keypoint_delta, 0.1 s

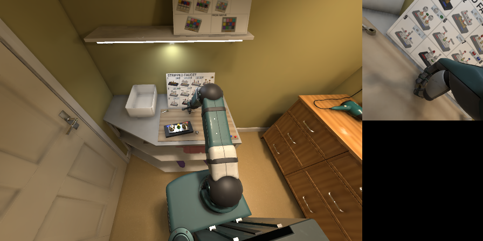R 75 798 739, 0 100 1, -8 -1 100, 12, tips 15 30 124, 24 56 126, 6 58 126. Base. Head -12 52. Camera 821, 0 78 62, 100 0 0

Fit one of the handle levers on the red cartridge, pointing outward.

R497489493499500512501500488t502516495i498494498m500493497
